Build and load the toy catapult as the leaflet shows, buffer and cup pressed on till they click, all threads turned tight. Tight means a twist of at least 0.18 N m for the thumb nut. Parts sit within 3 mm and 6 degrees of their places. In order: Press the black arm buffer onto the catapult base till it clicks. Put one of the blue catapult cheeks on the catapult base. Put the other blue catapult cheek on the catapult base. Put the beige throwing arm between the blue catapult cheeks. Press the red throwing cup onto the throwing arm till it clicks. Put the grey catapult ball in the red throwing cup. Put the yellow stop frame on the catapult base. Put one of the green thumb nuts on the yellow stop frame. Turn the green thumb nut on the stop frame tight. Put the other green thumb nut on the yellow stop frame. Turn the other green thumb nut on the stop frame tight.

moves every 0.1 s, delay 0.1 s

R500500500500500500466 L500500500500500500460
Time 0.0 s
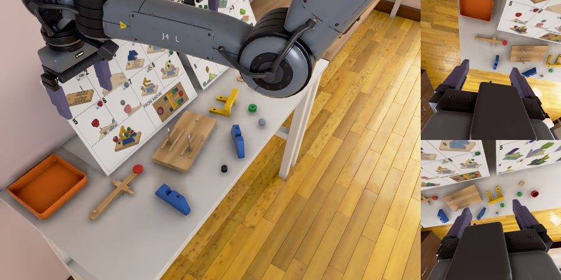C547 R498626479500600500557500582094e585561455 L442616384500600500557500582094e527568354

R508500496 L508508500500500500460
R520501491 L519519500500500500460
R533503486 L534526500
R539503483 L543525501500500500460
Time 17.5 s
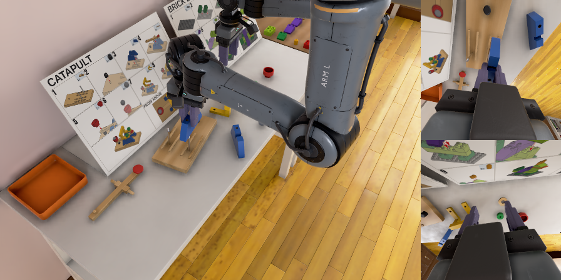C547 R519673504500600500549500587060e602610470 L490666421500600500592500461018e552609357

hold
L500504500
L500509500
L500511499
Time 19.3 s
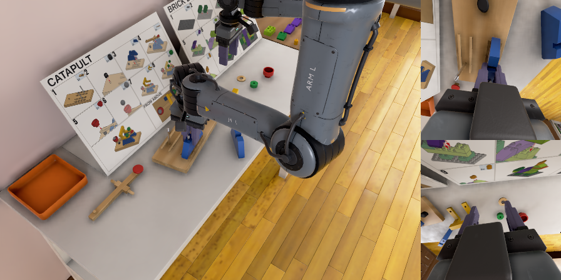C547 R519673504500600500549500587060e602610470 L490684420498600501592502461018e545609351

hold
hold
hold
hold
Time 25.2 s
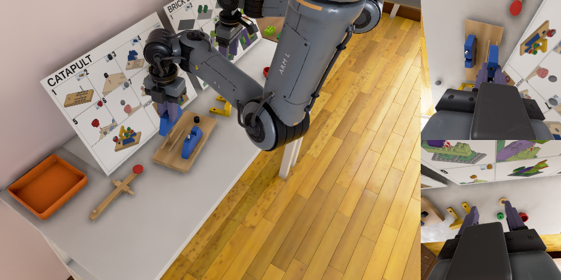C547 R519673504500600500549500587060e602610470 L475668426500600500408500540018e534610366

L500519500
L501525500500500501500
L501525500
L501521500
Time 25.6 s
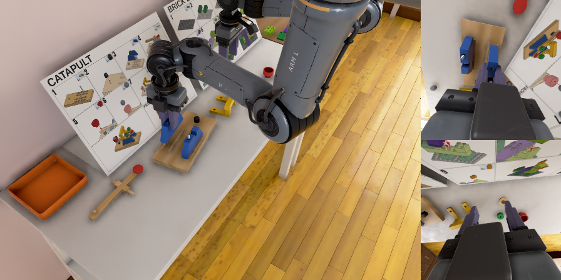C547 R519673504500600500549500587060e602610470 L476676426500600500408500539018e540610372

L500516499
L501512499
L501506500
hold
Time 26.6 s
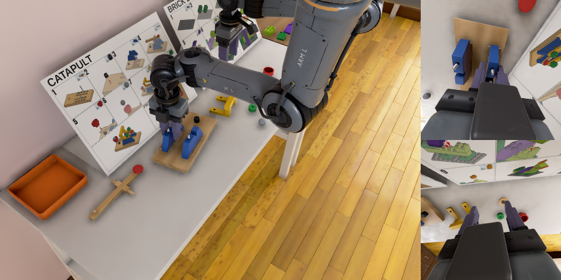C547 R519673504500600500549500587060e602610470 L476684426499600500408499540026e544609377

hold
L499491499
L498476497
L495474486500501500506
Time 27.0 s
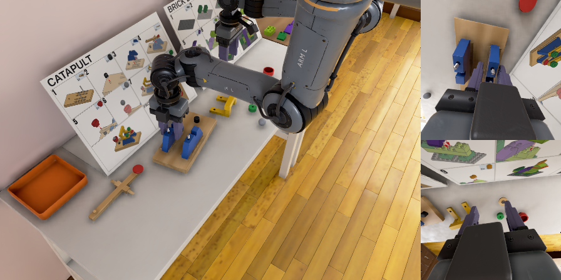C547 R519673504500600500549500587060e602610470 L476683426499600500408499540035e543609376

L490483469500503500500
L485494457500503500500
L481502453500503499500
L478506454500504499500
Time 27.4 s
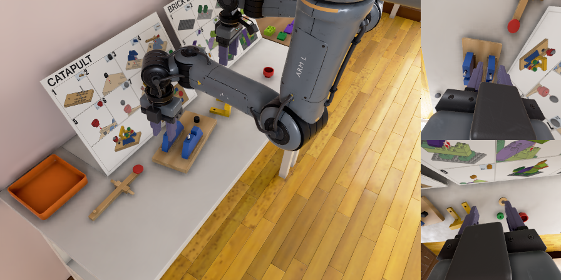C547 R519673504500600500549500587060e602610469 L472675414499600500410499543040e542610366

L474507456500504500500
L471509459499503500500
L467511462499503500500
L463512466500504500500
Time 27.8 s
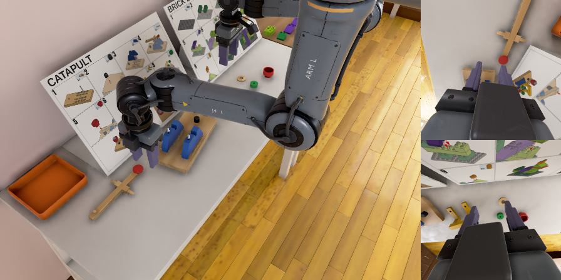C547 R519673504500600500549500587060e602610470 L461679394500600500412500548041e542610367

L461513470500504500500
L463512474
L469510478499502501500
L480506486500502501500
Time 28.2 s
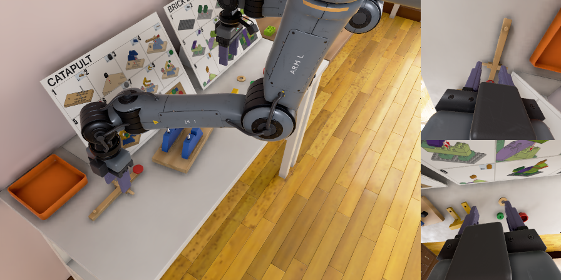C547 R519673504500600500549500587060e602610470 L444684380501600500415500552041e530609371

L492502494
hold
hold
hold
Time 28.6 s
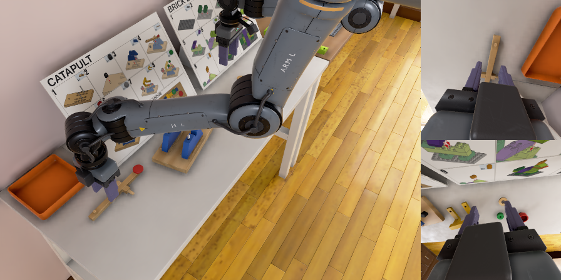C547 R519673504500600500549500587060e602610470 L439686377500600501415500553041e525608372

L499511500
L498522500
L499523501500501500500
L500518500499501500460
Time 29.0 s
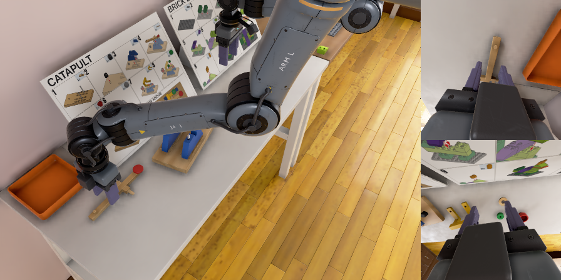C547 R519673504500600500549500587060e602610470 L438691377500600500415500553041e523607373

L500510500
hold
hold
hold
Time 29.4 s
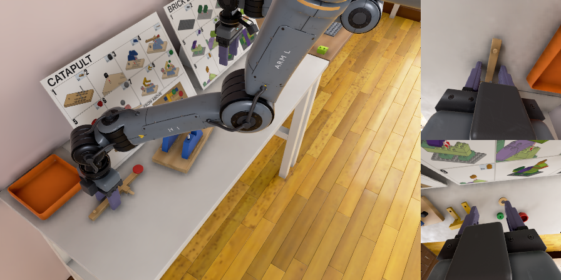C547 R519673504500600500549500587060e602610470 L438696377500600500416500554041e521607374

hold
hold
hold
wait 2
L503485503500505500500
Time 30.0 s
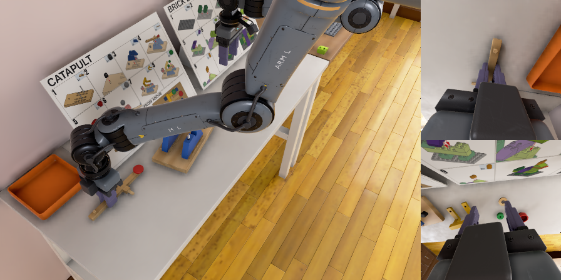C547 R519673504500600500549500587060e602610470 L438696377500600500416500554015e521607374

L508470509499513500500
L517470519498526500500
L524474528498539500500
L527477532497544499500
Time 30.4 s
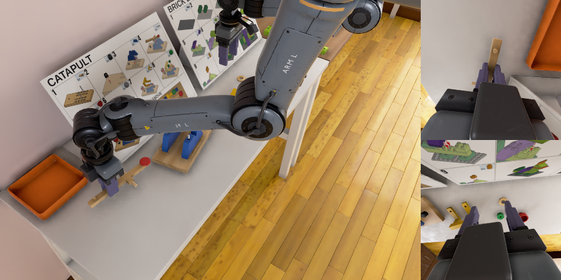C547 R519673504500600500549500587060e602610470 L442686381499600498429501571015e528609370

L527478532497545499500
L527479532497545499500
L527482532496545498500
L527486532496545497500
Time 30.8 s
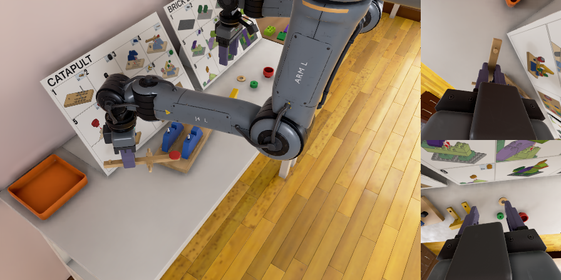C547 R519673504500600500549500587060e602610470 L452677394497600495482505598015e536610360

L527488532496545497500
L527491532495545496500
L527495531495545496500
L526499532495544495500
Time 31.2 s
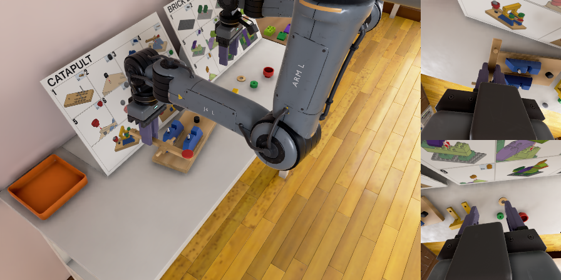C547 R519673504500600500549500587060e602610470 L466670409495599489556512582015e536610355

L527502531495544495500
L526505531495544495500
L526507531495543494500
L526507531494542494500
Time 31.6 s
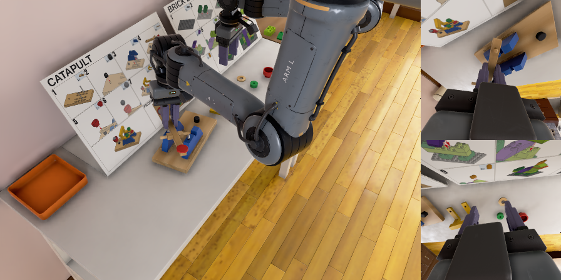C547 R519673504500600500549500587060e602610470 L476670422493599486593511534015e532610358

L525508530495541494500
L519514522496531495500
L512518514497519496500
L505512507499509498500
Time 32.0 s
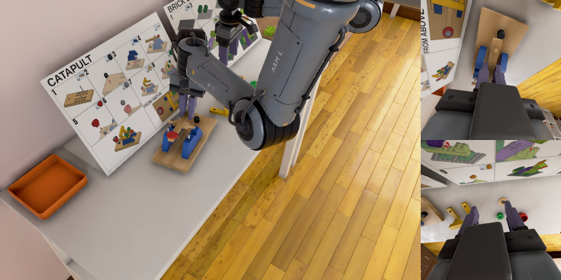C547 R519673504500600500549500587060e602610470 L488676436491598481595502468015e528609365

L501504502
hold
hold
L499504500
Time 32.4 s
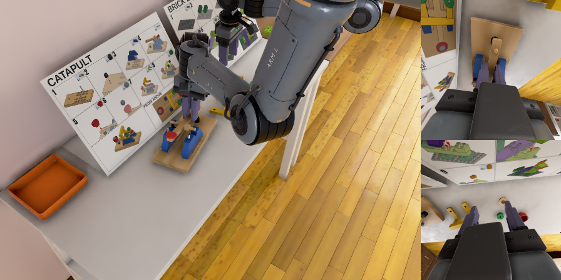C547 R519673504500600500549500587060e602610470 L489679438492598481592500460015e527609367

L499509500500499500500
L500510500
L500509500
L500509500
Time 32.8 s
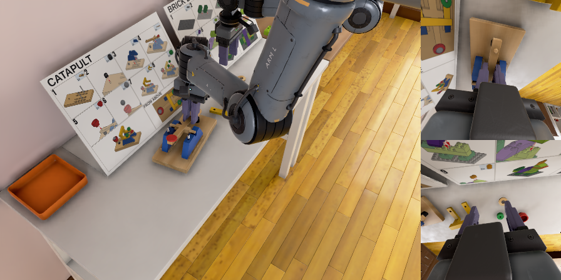C547 R519673504500600500549500587060e602610470 L489682438492598481592500461015e526608367

L500508500
hold
L500504499
hold
hold
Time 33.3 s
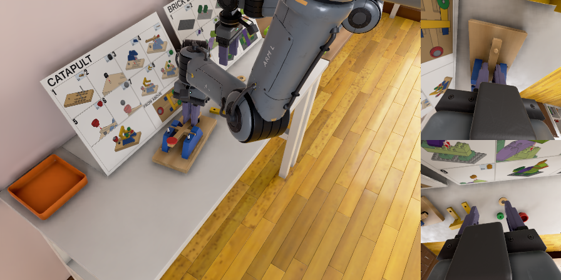C547 R519673504500600500549500587060e602610470 L489684438492598481592500461015e525608368

L500493499
L500484499
L500487500
L500495500
